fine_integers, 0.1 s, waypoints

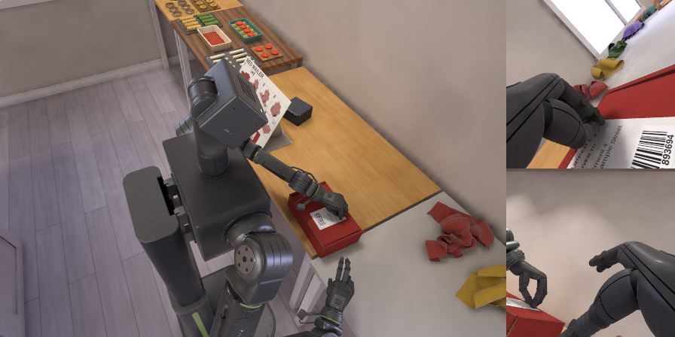R 330 -228 968, 63 69 -36, 38 13 92, 81, tips 13 -11 103, 20 88 105, 5 90 105, -8 34 56, -18 33 50. L 486 -50 914, 33 -37 -87, -58 65 -50, 0, tips 10 -38 101, 20 -41 105, 3 -43 106, -10 -42 102, -23 -44 92. Base. Camera -66 -435 1884, 28 58 -77, 90 -43 1
32998,-22804,96793,10663,21095,15712,8060,1267,-1068,10319,2027,8802,10471,502,8967,10546,-828,3386,5581,-1808,3307,5002,48614,-5021,91377,-10191,26796,-7152,0,1037,-3775,10111,1959,-4076,10512,324,-4320,10609,-1008,-4191,10190,-2327,-4374,9193,0,0,0

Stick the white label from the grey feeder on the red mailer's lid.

33141,-22833,96745,10669,21107,15698,8060,1320,-1143,10282,2028,8900,10468,497,8986,10544,-836,3383,5662,-1788,3310,5014,45540,-4941,92146,-10215,26831,-7146,0,1030,-3655,10134,2008,-4105,10540,268,-4110,10572,-1007,-4197,10189,-2327,-4424,9197,-8,0,-1
